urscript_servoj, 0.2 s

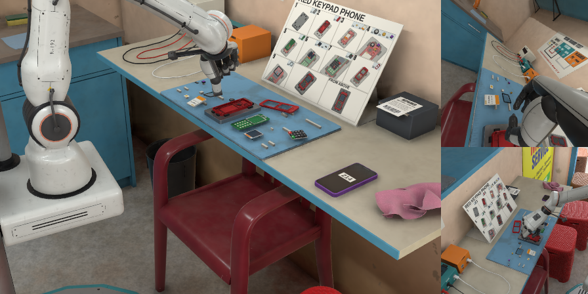R joints 2 4 122 46 54 -129, 561 138 68, 21 8 -97, 36 92 15, 6, tips 24 45 154, 25 84 156, 9 61 105, -15 57 94, -30 56 84. Torso joints 449. Base. Camera -131 -1332 791, 37 79 -49, 90 -44 -2
servoj([0.0329, 0.0612, 2.1221, 0.8096, 0.9443, -2.2435])
rq_move(243)
set_thumb([0.024, 0.045, 0.154])
set_index([0.025, 0.084, 0.156])
set_middle([0.009, 0.061, 0.105])
set_ring([-0.015, 0.057, 0.094])
set_little([-0.030, 0.056, 0.084])
set_torso([0.449])
set_base([0.000, 0.000, 0.0000])

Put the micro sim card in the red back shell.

servoj([0.0016, -0.0190, 2.2436, 1.0305, 0.7980, -2.2399])
rq_move(250)
set_thumb([0.024, 0.049, 0.154])
set_index([0.025, 0.084, 0.157])
set_middle([0.009, 0.062, 0.105])
set_ring([-0.014, 0.057, 0.094])
set_little([-0.029, 0.056, 0.084])
set_base([0.000, 0.000, -0.0001])
